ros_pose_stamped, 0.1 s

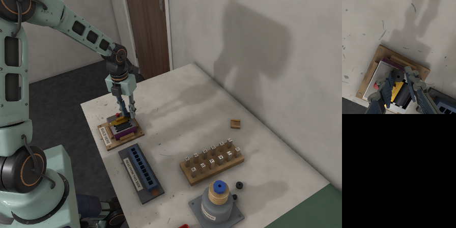R 348 310 86, -2 0 -100, 74 -68 -1, 26. Base. Camera 275 -428 779, 23 66 -71, 92 -39 -6
pose: {position: {x: 0.3483, y: 0.3100, z: 0.0857}, orientation: {x: -0.916, y: -0.401, z: 0.007, w: 0.004}}
gripper: {position: 0.0263}
base: {forward: 0.0000, left: 0.0000, turn_left: 0.000}

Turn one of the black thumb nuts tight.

pose: {position: {x: 0.3484, y: 0.3096, z: 0.0856}, orientation: {x: -0.978, y: -0.208, z: 0.006, w: 0.003}}
gripper: {position: 0.0156}
base: {forward: -0.0001, left: -0.0002, turn_left: 0.000}
